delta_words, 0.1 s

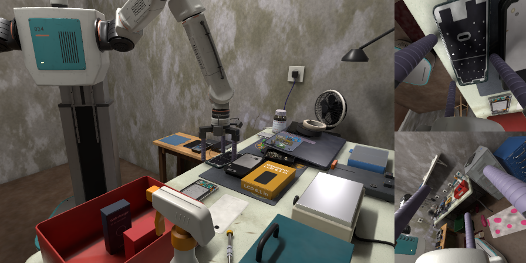R -980 9 579, 82 7 -57, -57 8 -82, 116. L 90 383 870, 2 100 -2, 70 -3 -72, 114. Camera 396, 0 31 95, 100 -1 0

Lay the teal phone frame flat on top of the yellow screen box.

R right 0 tipaway 0 L left 1 down 1 away 1 tipaway 0 close 15
